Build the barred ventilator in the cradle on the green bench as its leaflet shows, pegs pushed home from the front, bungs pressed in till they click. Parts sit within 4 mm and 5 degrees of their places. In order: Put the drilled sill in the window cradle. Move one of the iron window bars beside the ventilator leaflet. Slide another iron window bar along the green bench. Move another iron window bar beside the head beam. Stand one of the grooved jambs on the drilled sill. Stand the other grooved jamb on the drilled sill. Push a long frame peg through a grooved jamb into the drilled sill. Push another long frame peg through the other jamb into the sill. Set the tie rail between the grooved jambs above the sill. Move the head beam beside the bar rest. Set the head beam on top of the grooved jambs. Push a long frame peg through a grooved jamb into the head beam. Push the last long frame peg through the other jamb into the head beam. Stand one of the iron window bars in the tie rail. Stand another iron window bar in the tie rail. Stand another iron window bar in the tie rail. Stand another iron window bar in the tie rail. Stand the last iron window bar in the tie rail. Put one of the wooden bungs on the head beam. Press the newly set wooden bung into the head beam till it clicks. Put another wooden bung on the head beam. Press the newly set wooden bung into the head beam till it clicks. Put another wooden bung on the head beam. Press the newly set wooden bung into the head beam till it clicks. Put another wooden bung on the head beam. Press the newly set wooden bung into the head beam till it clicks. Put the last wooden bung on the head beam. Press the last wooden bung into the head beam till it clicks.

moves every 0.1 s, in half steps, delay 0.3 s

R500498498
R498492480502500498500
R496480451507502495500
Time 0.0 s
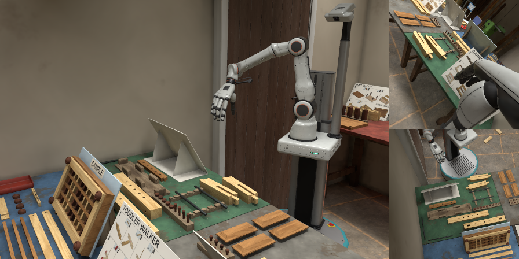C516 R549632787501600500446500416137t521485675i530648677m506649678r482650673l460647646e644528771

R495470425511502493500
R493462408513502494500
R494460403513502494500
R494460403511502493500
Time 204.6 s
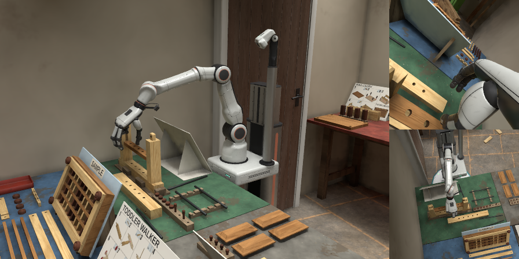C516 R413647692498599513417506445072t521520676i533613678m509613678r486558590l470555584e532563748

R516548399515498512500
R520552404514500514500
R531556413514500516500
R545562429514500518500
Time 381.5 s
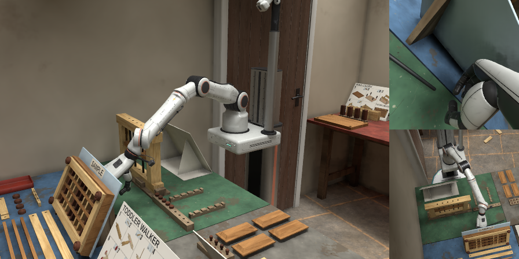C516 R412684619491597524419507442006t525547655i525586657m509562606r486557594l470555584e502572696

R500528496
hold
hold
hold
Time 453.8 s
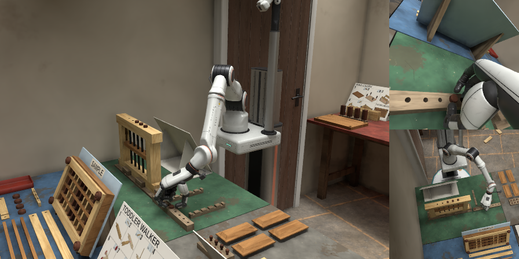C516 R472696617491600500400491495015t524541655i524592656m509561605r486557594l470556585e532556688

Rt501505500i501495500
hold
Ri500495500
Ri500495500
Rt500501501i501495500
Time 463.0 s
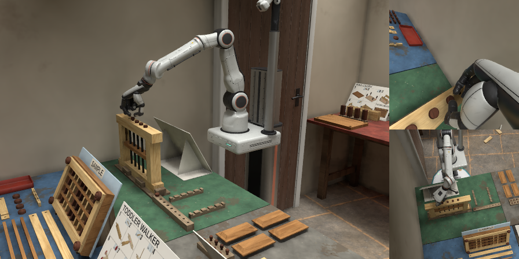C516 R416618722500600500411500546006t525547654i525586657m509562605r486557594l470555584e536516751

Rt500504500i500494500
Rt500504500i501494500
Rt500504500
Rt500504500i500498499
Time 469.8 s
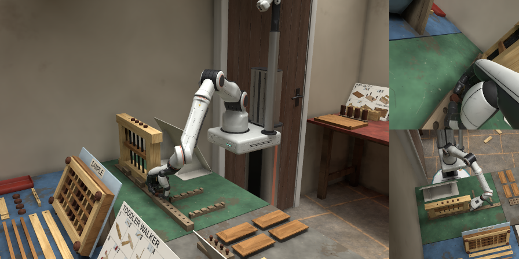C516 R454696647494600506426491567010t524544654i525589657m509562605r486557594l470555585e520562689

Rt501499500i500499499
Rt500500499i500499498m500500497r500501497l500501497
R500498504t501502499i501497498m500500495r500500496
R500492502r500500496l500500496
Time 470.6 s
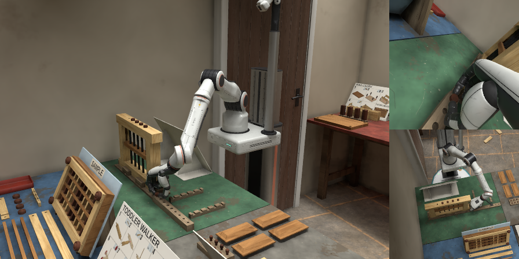C516 R454695647494600507426491567007t524545654i526584656m509562600r486557590l470556580e520562689

R500464498
R497440494502500500500
R493424477504496502500
R485420454505490505500
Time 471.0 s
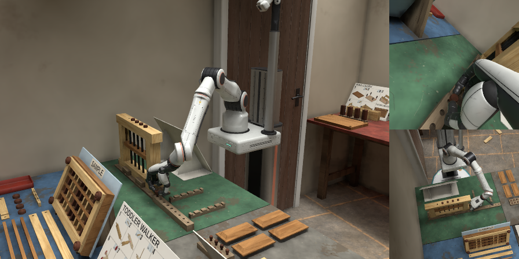C516 R454691647494600507426491567007t524545655i525585657m509562597r486558586l469557578e521560690

R479418443507488507500
R471418442507486507500
R458418461506486503500
R446420493504490500500
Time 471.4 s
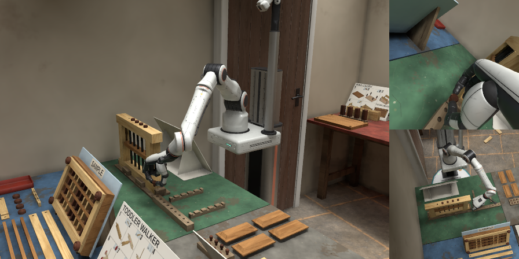C516 R451675639491599509423487563007t524545655i525585657m509562597r486558586l469557578e523555692

R439422525502492498500
R436426547500494496500
R440434563499496494500
R445440572499498494500
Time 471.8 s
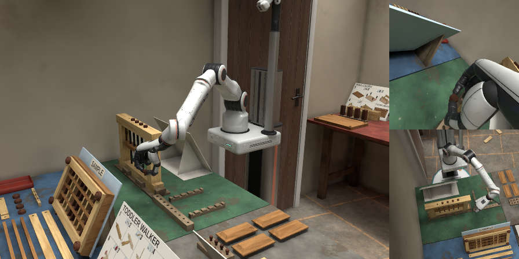C516 R441658634489598513418483555007t524545655i525585657m509562597r486558586l469557578e523555693

R450442579498498496500
R456444581498498498500
R459442586498498498500
R465444586
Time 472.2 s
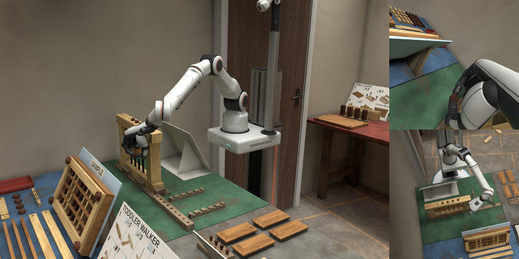C516 R428644647493599512416488553007t524545655i525585657m509562597r486558586l469557578e519545703

R469444589498500498500
R473446593498498498500
R476448594
R478452596500498500500
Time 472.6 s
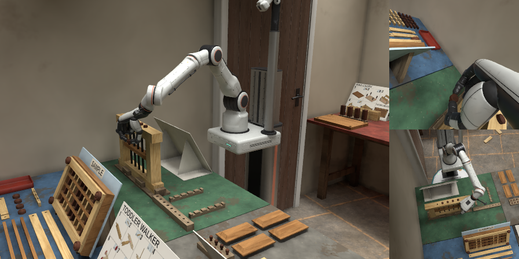C516 R420632665495599510415490551007t524545655i525585657m509562597r486558586l469557578e519535716

R480454598498498500500
R482458601
R484460601498498502500
R483466603
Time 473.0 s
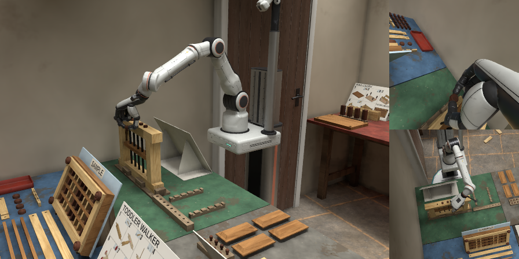C516 R414622686496600509414492550007t524545655i525585657m509562597r486558586l469557578e522526729

R487468605500498502500
R489474603498496502500
R494484602498496504500
R496496602500498504500
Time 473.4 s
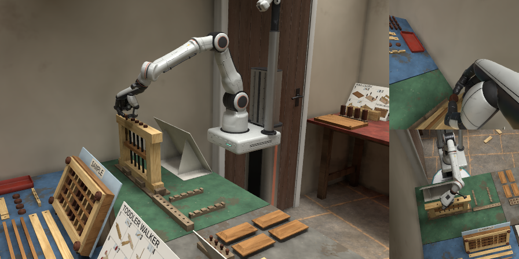C516 R411614708496600506413493549007t524545655i525585657m509562597r486558586l469557578e528520742

R498514582500498504500
R500532550
R501532522
R501516506
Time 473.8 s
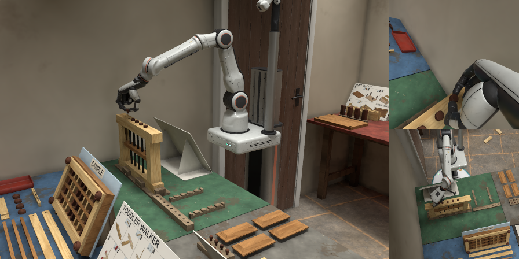C516 R409612729494600504411493546007t524545655i525585657m509562597r486558586l469557578e535516751

hold
hold
hold
R502502498
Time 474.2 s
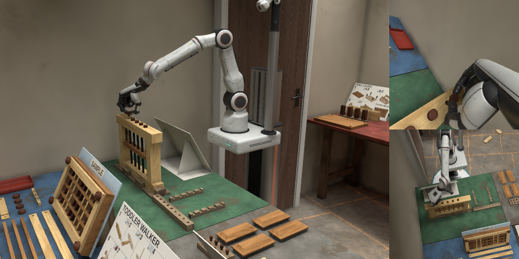C516 R409617734494600504411492546007t524545655i525585657m509562597r486558586l469557578e535516752

R502508498
R502510498
R502510498
R502508498
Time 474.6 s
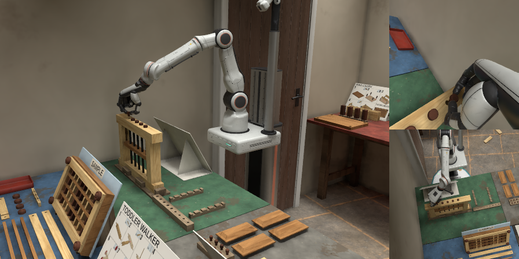C516 R409618734493600504411492546007t524545655i525585657m509562597r486558586l469557578e535516752

R502506498
R502504500
hold
hold
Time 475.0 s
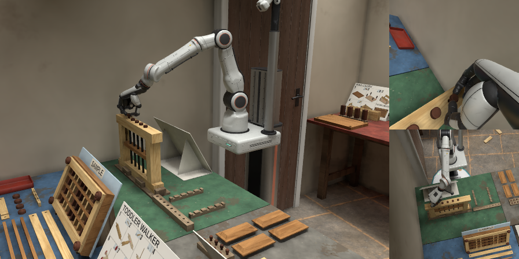C516 R409620733493600504411492546007t524545655i525585657m509562597r486558586l469557578e534516752

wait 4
R504500500
hold
hold
hold
Rt501505498i501496499r500501500
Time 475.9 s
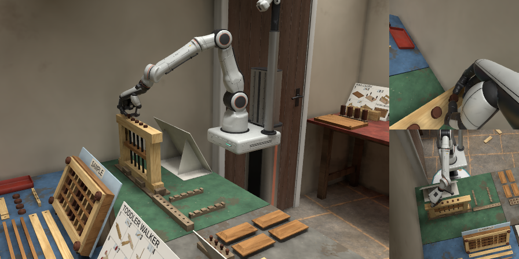C516 R409621733493600504411492546007t524545655i525585657m509562597r486558586l469557578e534516752

R502500500t501509496i501492497m500501498r500501498l501500499
R502504500t501511495i501490495m500501496r500501497l501501497
R502508502m500500496r500501496
R502510502i502489495m500501496r500501496l500501497
R502512500i502490496m500501497l500501497
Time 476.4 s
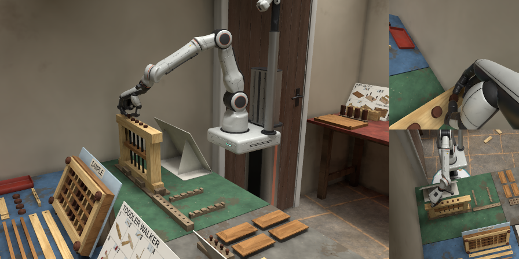C516 R409621733493600504411492546006t524546654i526584657m509562596r486558586l469557578e534516752

R504516500m500501498r500502498
R504518502500500498500
hold
hold
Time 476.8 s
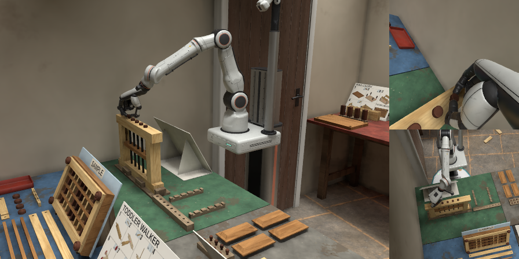C516 R409622733493600504411492546005t524547653i525584656m509563591r486559581l469559574e533517751

R504504500t501507498i501492497m500500499r499500499
R504498500t500502499i500497499m500500499r500500499
R504498500t500499500i501500500m500500501r501500500
R504496500t500499500i500501500m500500501r500500501
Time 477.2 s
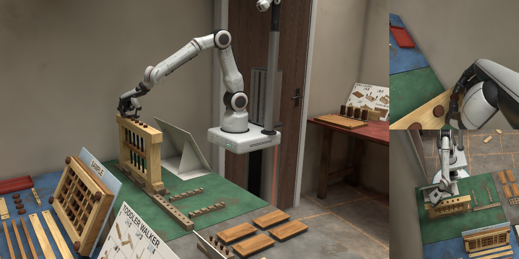C516 R409623733494600504411492546005t524548652i526584656m509564590r486561580l469559573e533517751

R504484500t500498500i500501500
R504472500i499502499
R502470502497500494500t500497499i500503499
R500480502492500487500t500498500i499504500m500499504r500499503l501498503
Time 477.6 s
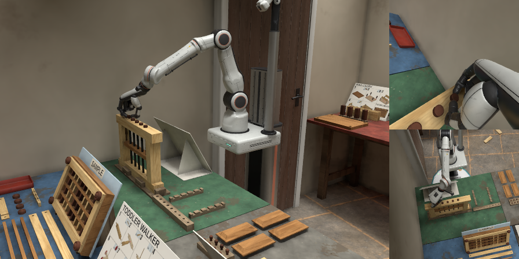C516 R409622733494600504411493546008t524546653i526586657m509564590r486560580l469559573e533517751

R498490504493500489500t501499501m500499508r500498506l501496504
Rt501500502m500500508r500499504l501498507
R502498500m500500508r500496505l500500505
Rt500500501m500500503r500497505l500500503
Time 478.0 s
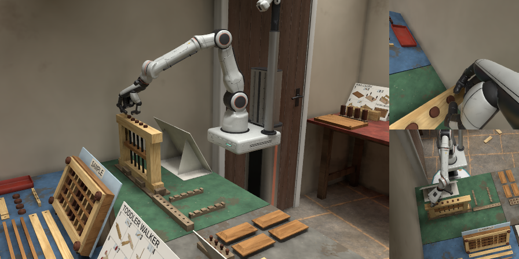C516 R410618733500600501411499546012t524543653i525590656m509563593r486560583l469558575e534516752

Rm500500503l500500502
Rm500500503r500500503l500500502
Rt500505500i501495500m500499504r500502504l501499504
hold
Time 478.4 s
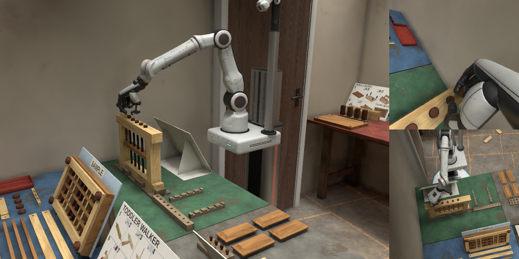C516 R410617733501600500411500546013t524543654i524591657m509562601r486556590l469556581e533517752

Ri501495500
Rt500502500i500495500
Rt500502500i500495500
Rt500502500i500495500
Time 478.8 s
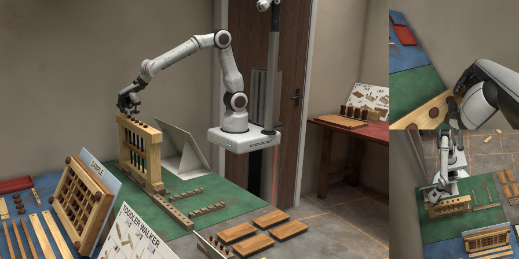C516 R410617733501600500411500546006t524547655i525587657m509561605r486557594l470555585e533517752

Rt500503500i501495500
Rt500504500i501495500
Rt500504500i501495500
Rt500504500i500495500
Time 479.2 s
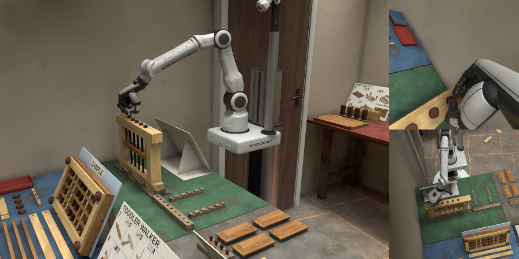C516 R410617733501600500411500546001t524549655i526581657m509561605r486557594l470555585e533517752

Rt500504500
Rt500504500
R502500502t500505500
R502506502t500501499i500497499r500500499
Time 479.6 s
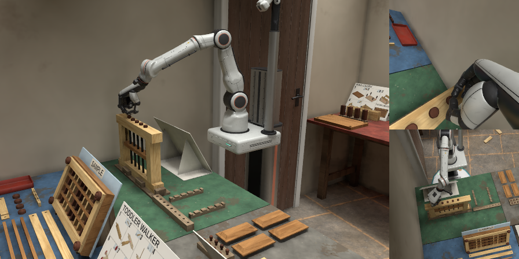C516 R410617733501600500411500546000t524554655i527575657m509561605r486557594l470555585e533517752

R502512500t500502498i501496498m500501497r500500497l500501497
R502514500m500500496r500500496l501500496
R504516500m500500496r499500496l501500496
R504520500m500500496r499501496l500501497
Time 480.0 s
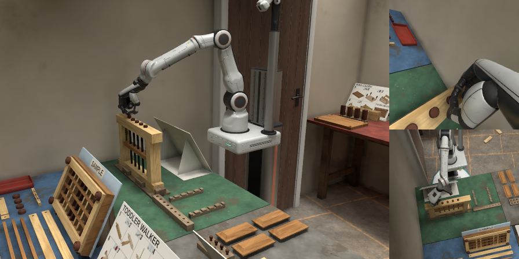C516 R409618733501600500411500546000t524556655i526574657m509561605r486557593l470555585e533517752

R506526501t501506498i501495498
R506532501t501509496i501491496m500500496r500501497l500501497
R506532501t501510496i501491496m500500496r500501496l501501497
R506530503m500500496r500501496l501501497
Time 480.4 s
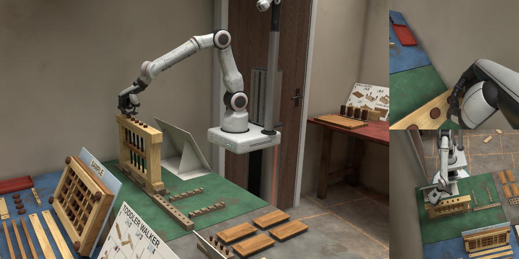C516 R409620733499600500411499546000t524557653i527573655m509562599r486558588l470557579e532517752

Rt502510497m500500496r500501496l501501497
Rm500500496r500501496l500501497
Rm500501497
R504514500t502506500i501495501m500501499r500500499
